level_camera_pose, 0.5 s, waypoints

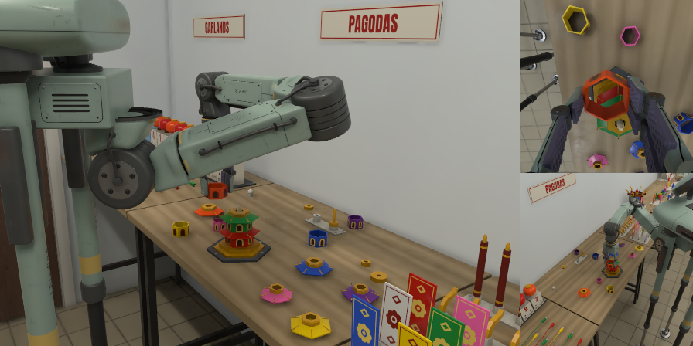R -106 357 1149, 0 100 0, 84 0 54, 50. Base. Camera 507, 0 27 96, 100 -1 0
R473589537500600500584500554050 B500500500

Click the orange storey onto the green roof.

R487587525500600500584500555041
